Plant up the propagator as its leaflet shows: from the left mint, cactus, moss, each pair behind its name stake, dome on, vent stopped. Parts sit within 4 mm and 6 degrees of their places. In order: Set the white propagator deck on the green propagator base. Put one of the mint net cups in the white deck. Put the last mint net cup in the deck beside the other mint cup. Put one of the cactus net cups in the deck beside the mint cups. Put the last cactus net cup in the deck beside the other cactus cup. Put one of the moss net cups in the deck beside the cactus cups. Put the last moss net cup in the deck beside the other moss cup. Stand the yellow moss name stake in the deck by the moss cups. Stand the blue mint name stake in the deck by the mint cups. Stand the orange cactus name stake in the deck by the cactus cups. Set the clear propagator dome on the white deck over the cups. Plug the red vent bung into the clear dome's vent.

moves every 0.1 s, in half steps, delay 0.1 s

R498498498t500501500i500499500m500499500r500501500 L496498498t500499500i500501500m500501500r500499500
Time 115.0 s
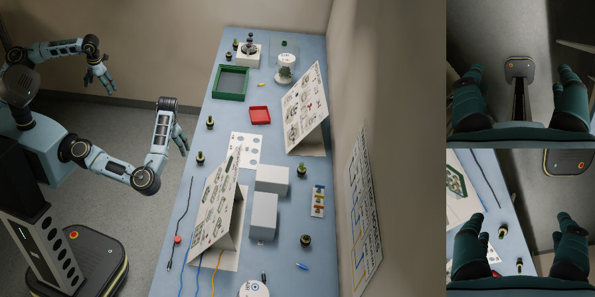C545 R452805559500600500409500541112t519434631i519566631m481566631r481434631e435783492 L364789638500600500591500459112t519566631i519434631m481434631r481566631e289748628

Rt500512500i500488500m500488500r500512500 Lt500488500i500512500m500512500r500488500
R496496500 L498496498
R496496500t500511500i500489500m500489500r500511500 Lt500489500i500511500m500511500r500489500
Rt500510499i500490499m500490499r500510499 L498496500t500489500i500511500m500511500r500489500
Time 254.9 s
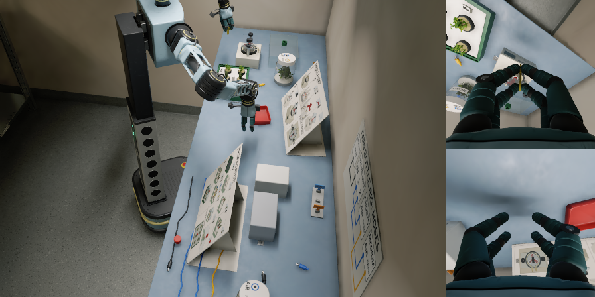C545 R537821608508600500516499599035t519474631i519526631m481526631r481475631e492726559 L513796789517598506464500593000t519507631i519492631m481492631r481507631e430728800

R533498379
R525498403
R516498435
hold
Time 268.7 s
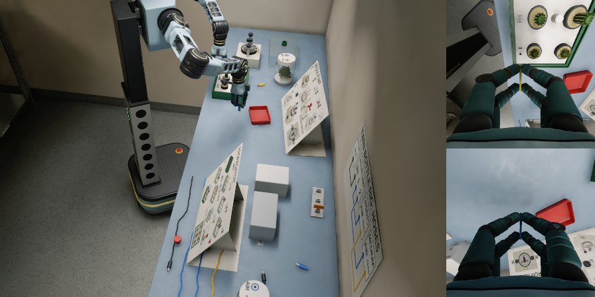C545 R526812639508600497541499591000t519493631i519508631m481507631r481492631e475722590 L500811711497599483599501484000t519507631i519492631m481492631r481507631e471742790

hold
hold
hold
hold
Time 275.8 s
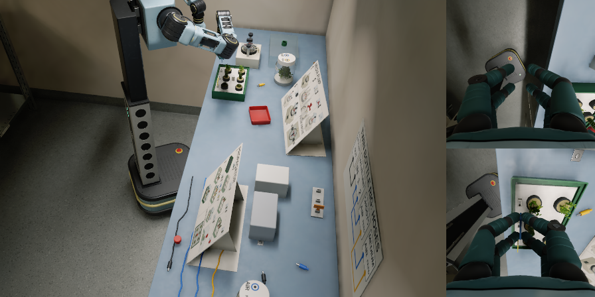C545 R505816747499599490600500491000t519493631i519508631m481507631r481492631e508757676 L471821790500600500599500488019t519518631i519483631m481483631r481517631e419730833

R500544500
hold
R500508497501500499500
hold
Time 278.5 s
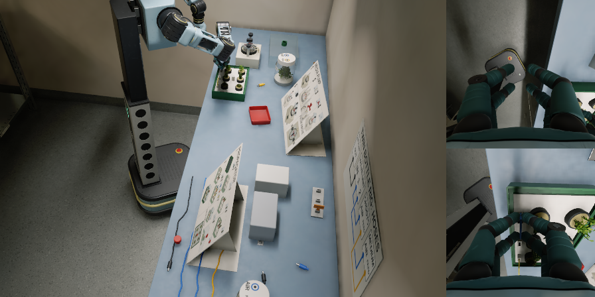C545 R505831748500600491599499489002t519491631i519509631m481508631r481491631e504761678 L472821789500600500599500488019t519518631i519483631m481483631r481517631e420731833

Rt500498500i500501500m500501500r500499500
Rm500501500r500499500
Rt500498500i500501500m500501500
Rt500498500i500501500m500501500r500499500
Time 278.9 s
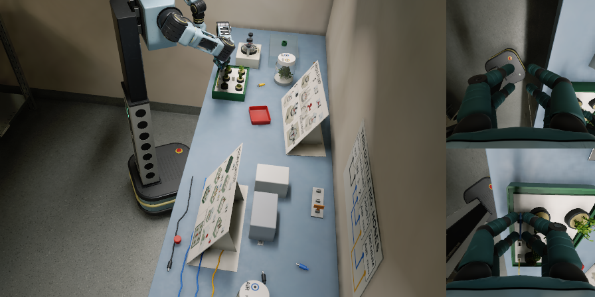C545 R505831748500600491599499489004t519490631i519510631m481509631r481490631e504761678 L472821789500600500599500488019t519518631i519483631m481483631r481517631e420731833

Rt500498500i500501500m500501500r500499500
Rt500498500i500501500m500501500r500499500
Ri500501500m500501500r500499500
Ri500501500m500501500r500499500
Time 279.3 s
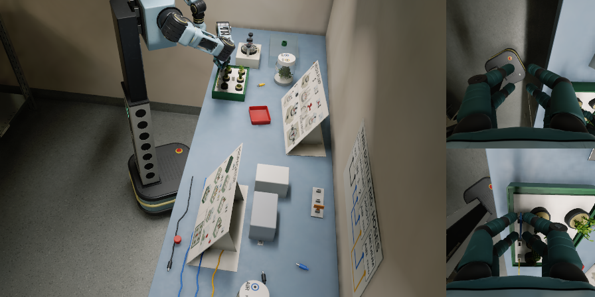C545 R505831748500600491599499489007t519487631i519511631m481510631r481489631e504761678 L472821789500600500599500488019t519518631i519483631m481483631r481517631e420731833

Ri500501500m500501500r500499500
Rm500501500r500499500
Rr500499500
R499496499t500496500i500506500m500507500r500494500 L497498500500498500500t500502500i500497500m500497500r500503500
R499480496r500495500 L498496510500488500500
R496460496 L498492521500478500500t500502500
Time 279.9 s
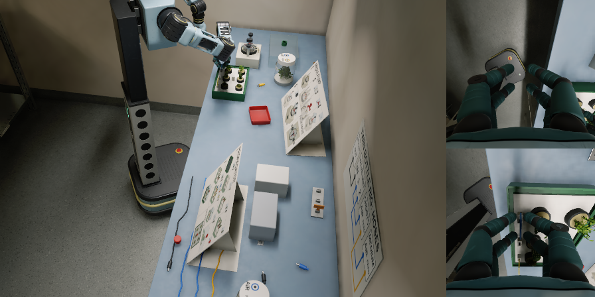C545 R505831748500600491599499489013t519485631i519514631m481514631r481485631e504761678 L471821789500600500599500488021t519519631i519482631m481481631r481518631e420731833

R490448490503496500500 L497488535500466500500i500499500m500499500
R479446484503492500500m500501500 L497486544499456499500
R458458470503484500500 L497486549497450500500
R436476456503478500500 L497484552497448500500
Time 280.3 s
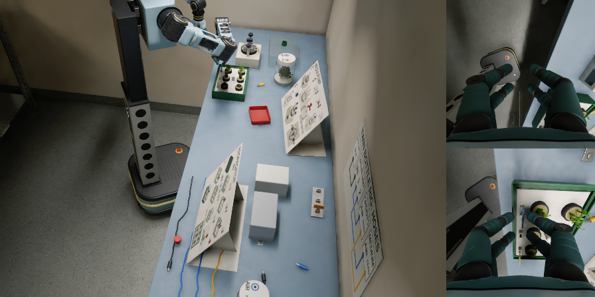C545 R502822746500600492600499493019t519483632i519518631m481518631r481483631e507760674 L471819796500600499599500511024t519520631i519480631m481480631r481520631e414729833

R414490441506470500500e510508449 L497484552499448499500
R400496429507464502500 L497484552499450499500
R392500423507460502500 L497484552499450499500
R388500421506460503500 L497484552499448499500
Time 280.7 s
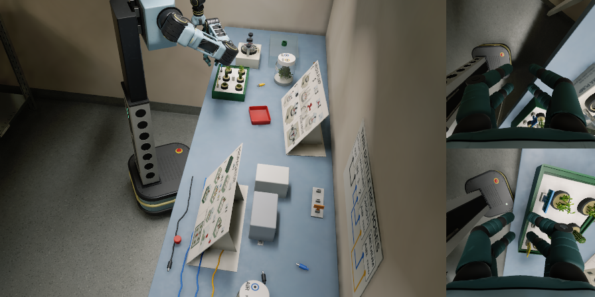C545 R490821738502600496600499508019t519483632i519518631m481518631r481483631e508761667 L471817804501600498593500536024t519520631i519480631m481480631r481520631e408729834

R392500426506462503500 L497484552499448499500
R400500432504464504500e495510466 L497484552499448499500
R420500444503472503500e497506476 L498484554499448499500
R441502457503478503500e499502484 L498484554499450499500
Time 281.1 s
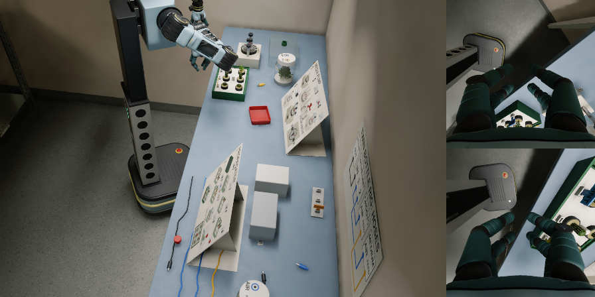C545 R474821727501600500596499529019t519483632i519518631m481518631r481483631e508763660 L471814813503600497579500561024t519520631i519480631m481480631r481520631e403728833

R464500473e497504491 L497484552499450499500
R481500485e499502496 L497484552499450499500
L497484552499448499500
L497484552500448497500
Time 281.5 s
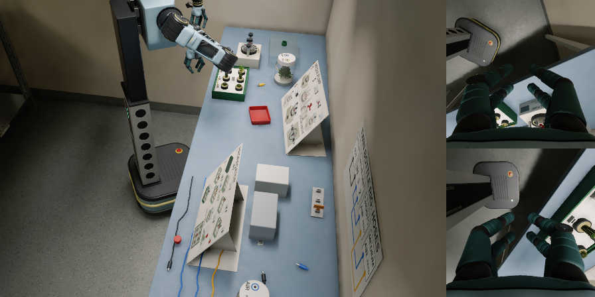C545 R468821723500600501593499536019t519483632i519518631m481518631r481483631e507764657 L471812822504600497559500581024t519520631i519480631m481480631r481520631e399727833

L497484552500448497500
L497484552500448497500
L497482552500448497500
L497482552500448497500
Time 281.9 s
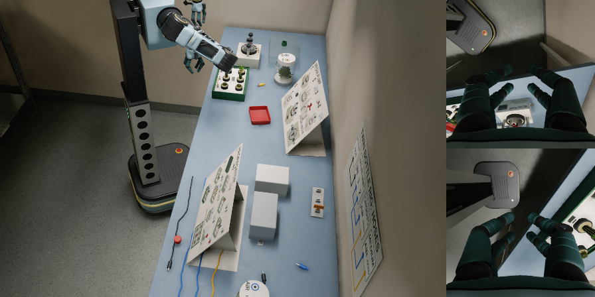C545 R467821723500600500593500536019t519483632i519518631m481518631r481483631e507764657 L470810831506600498533500594024t519520631i519480631m481480631r481520631e396726832

L498484551500450497500
L498484551500450497500
L497484552500450497500
L496484551500448497500
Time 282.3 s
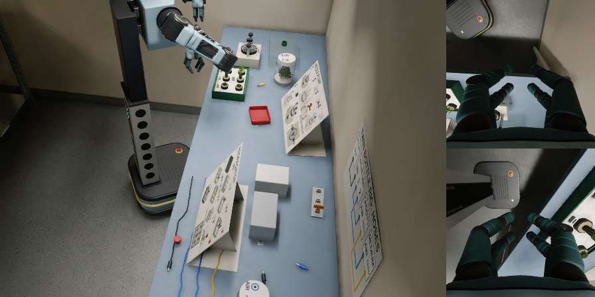C545 R467821723500600500593500536019t519483632i519518631m481518631r481483631e507764657 L470807839508600499505500600024t519520631i519480631m481480631r481520631e394726832

L496484551503448497500
L497484552503448497500
L498482551503448497500
L498484551500450497500
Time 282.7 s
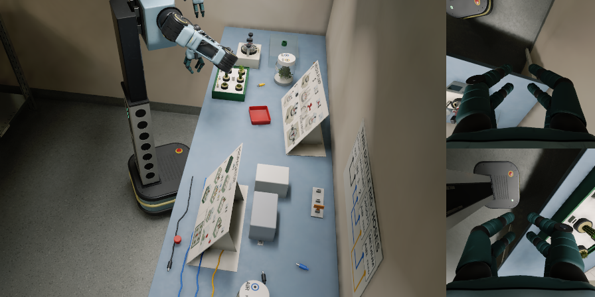C545 R467821723500600500593500536019t519483632i519518631m481518631r481483631e507764657 L470805848509600503476500597024t519520631i519480631m481480631r481520631e394725832

L498484551500450497500
L498484551503448497500
L497482552503448497500
L496482551503448497500
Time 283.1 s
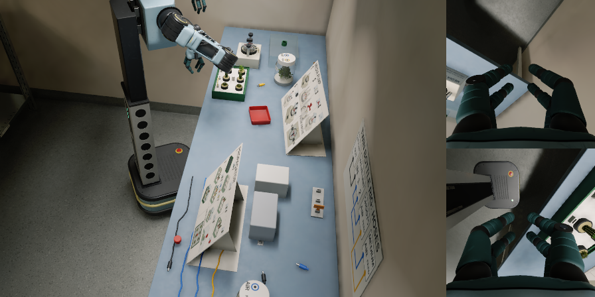C545 R467821723500600500593500536019t519483632i519518631m481518631r481483631e507764657 L470803857510599505450500586024t519520631i519480631m481480631r481520631e394725832

L496482551503448497500
L497484552503450497500
L498484551503450497500
L498484551501450499500
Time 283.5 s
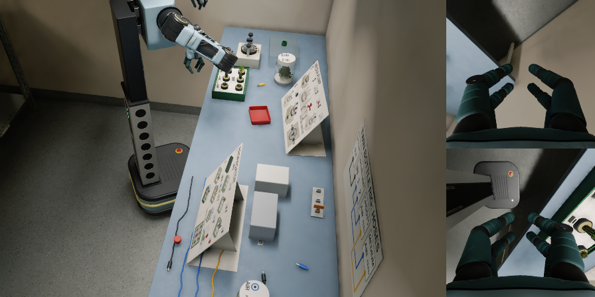C545 R467821723500600500593500536019t519483632i519518631m481518631r481483631e507764657 L470800866509599509427500569024t519520631i519480631m481480631r481520631e396725832

L499484545503454500500
Re501500499 L497486535503462500500e521492505
L498490521503476500500
hold
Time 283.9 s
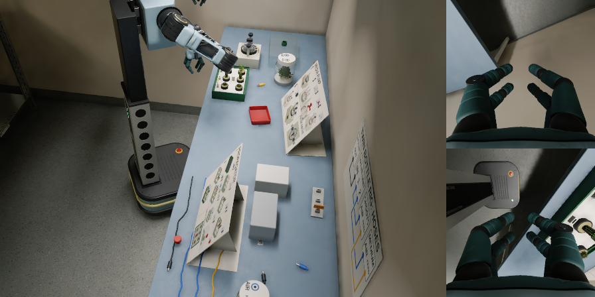C545 R467821723500600500593500536019t519483632i519518631m481518631r481483631e507764657 L470798873507599512413500549024t519520631i519480631m481480631r481520631e399725833

L499496501
L499498499
hold
hold
B500498499
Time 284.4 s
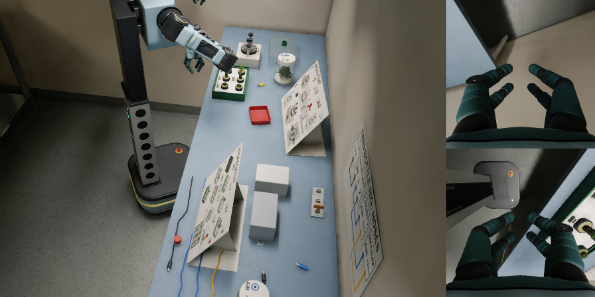C545 R467821723500600500593500536019t519483632i519518631m481518631r481483631e507764657 L470798875506599513411500546024t519520631i519480631m481480631r481520631e400724833

B499494495
B497487489
B496480483
B495473478
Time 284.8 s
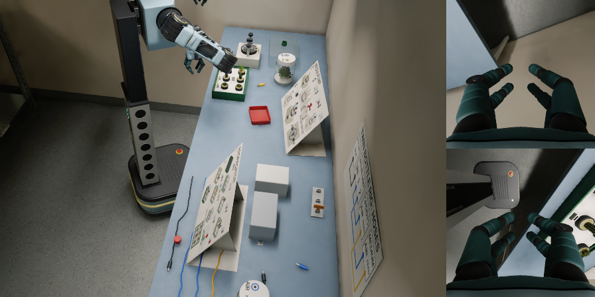C545 R468821718500600500594500534019t519483632i519518631m481518631r481483631e507764649 L474799870507599512412500548024t519520631i519480631m481480631r481520631e405724828

B494467472
B492461467
B491456463
B489451459
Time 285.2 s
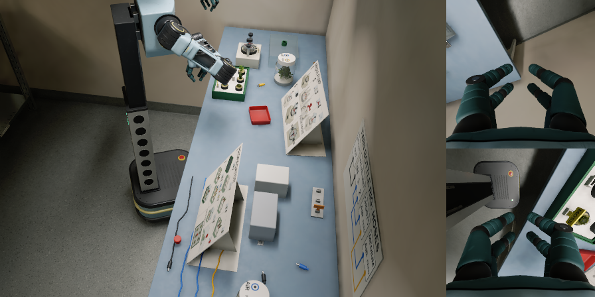C545 R472821700500600500596500526019t519483632i519518631m481518631r481483631e505764631 L489798851507599512416500555024t519520631i519480631m481480631r481520631e415724817

B488446455
B487442451
B486439448
B485436445
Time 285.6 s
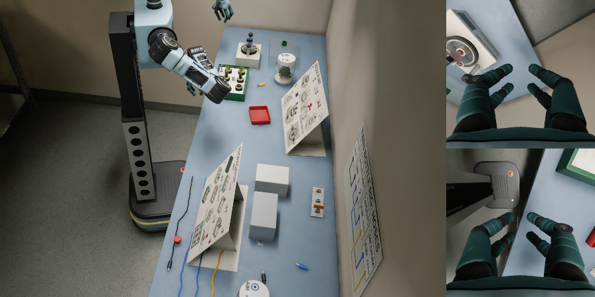C545 R474821669500600500599500513019t519483632i519518631m481518631r481483631e497764596 L511798816509599511425500566024t519520631i519480631m481480631r481520631e434724792

B485433443
B485432442
B484431442
B484430441
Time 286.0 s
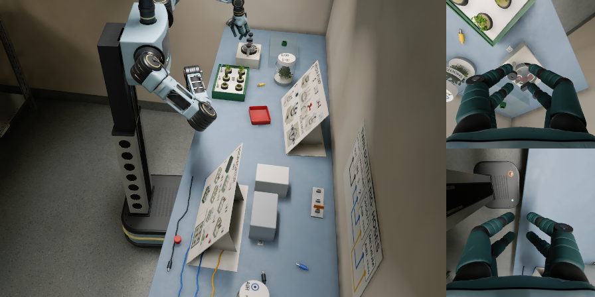C545 R470821629500600500600500496019t519483632i519518631m481518631r481483631e480764553 L533798768511599509437500578024t519520631i519480631m481480631r481520631e452724758

B484431441
B484432442
B485434444
B486436446
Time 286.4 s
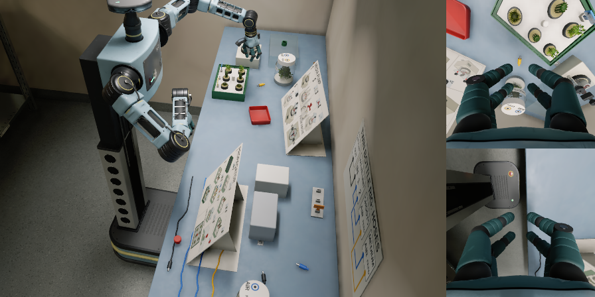C545 R459821589500600500597500478019t519483632i519518631m481518631r481483631e455764513 L545798714512599507452500588024t519520631i519480631m481480631r481520631e464724719

B486439448
B487442451
B488446455
B489451459
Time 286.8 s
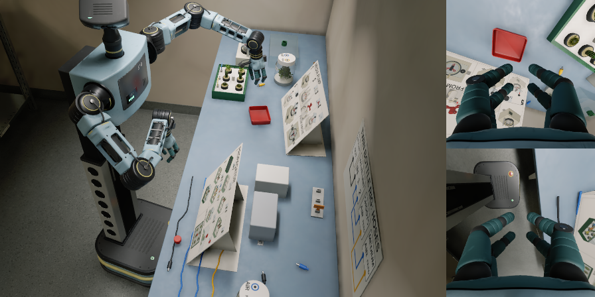C545 R443821556500600500593500462019t519483632i519518631m481518631r481483631e428764481 L548798665513599505467500594024t519520631i519480631m481480631r481520631e469724683

B491456463
B492462467
B494468472
B495474478
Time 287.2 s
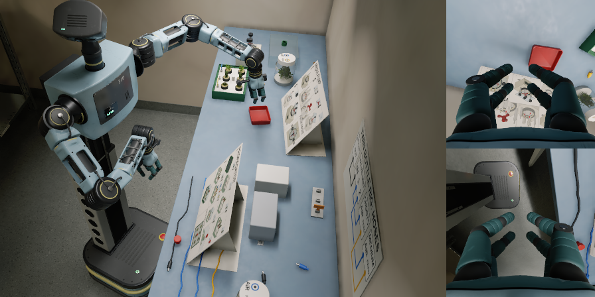C545 R428821533501600500588500452019t519483632i519518631m481518631r481483631e404764461 L545798630514599504478499598024t519520631i519480631m481480631r481520631e469724656

B496480484
B497487489
B499494495
B503499496
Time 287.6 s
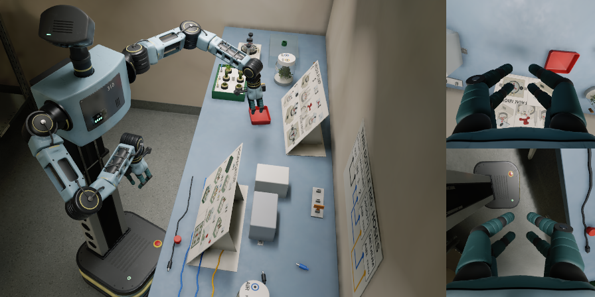C545 R420821523501600500585500447019t519483632i519518631m481518631r481483631e392764452 L542798613514599503483499599024t519520631i519480631m481480631r481520631e468724644

B511502491
B521503483
B530504475
B538504468
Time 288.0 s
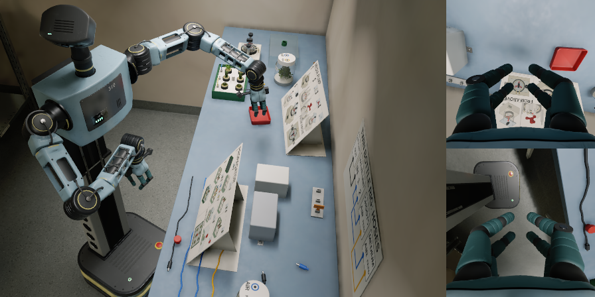C545 R423821522501600500583499445019t519483632i519518631m481518631r481483631e394764450 L548798608514599502486500599024t519520631i519480631m481480631r481520631e475724639

B545505462
B550505458
B552506456
B553506455
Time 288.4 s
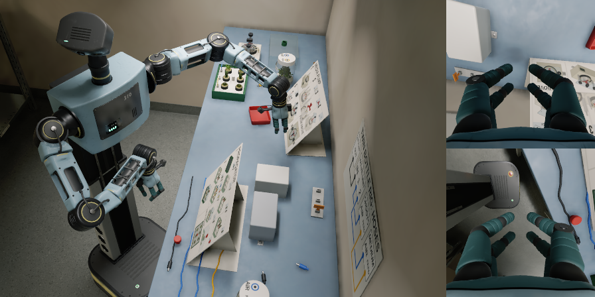C545 R437821506500600500577500436019t519483632i519518631m481518631r481483631e399764440 L570798578514599501497500600024t519520631i519480631m481480631r481520631e501724619

B553506455
B551505457
R496500500 B546505461
B540504466
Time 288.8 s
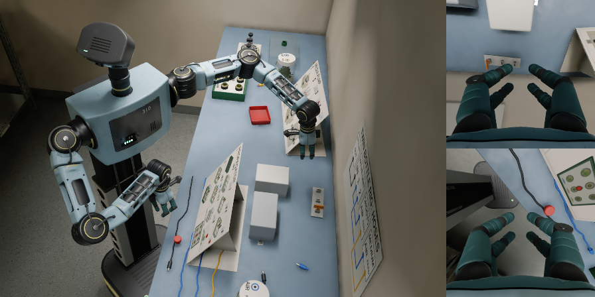C545 R451821487500600500567500426019t519483632i519518631m481518631r481483631e404764426 L593798540514599499511500599024t519520631i519480631m481480631r481520631e529724590

B533504472
B524503479
B514502487
hold
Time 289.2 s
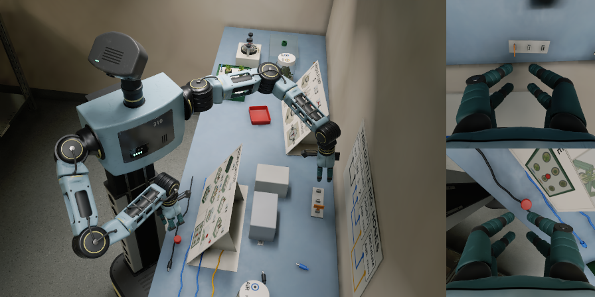C545 R458821474500600500560500420019t519483632i519518631m481518631r481483631e406764418 L604798514514599498520499598024t519520631i519480631m481480631r481520631e545724570

hold
hold
hold
hold
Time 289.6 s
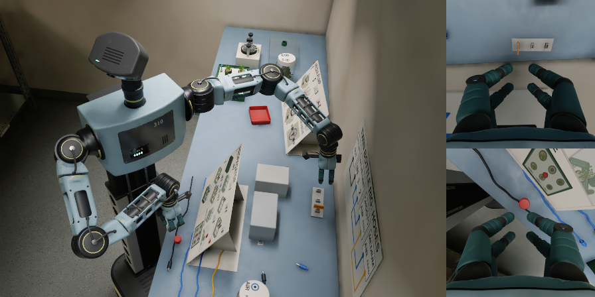C545 R458821474501600500560499420019t519483632i519518631m481518631r481483631e406764417 L604798513514599497521500598024t519520631i519480631m481480631r481520631e546724568

hold
hold
hold
hold
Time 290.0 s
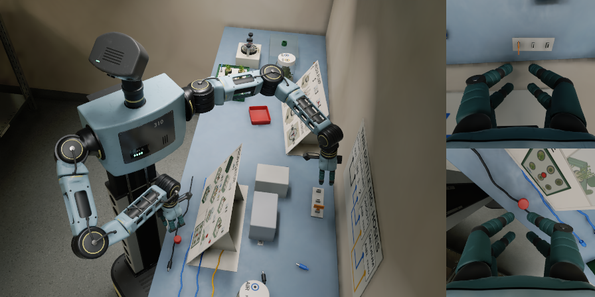C545 R458821473500600500560500420019t519483632i519518631m481518631r481483631e406764417 L605798511514599498521500598024t519520631i519480631m481480631r481520631e546724568

hold
hold
hold
R498514496t500493500i500506500m500506500r500493500 L497518499
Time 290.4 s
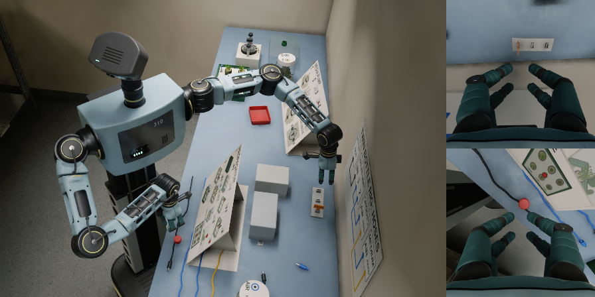C545 R458821473500600500560500420019t519483632i519518631m481518631r481483631e406764417 L605798512514599497521500598024t519520631i519480631m481480631r481520631e546724568

R497530495t500488500i500512500m500512500r500488500 L496540497
R497548490 L497572495
R497558486 L498598492
R497558486 L498614492
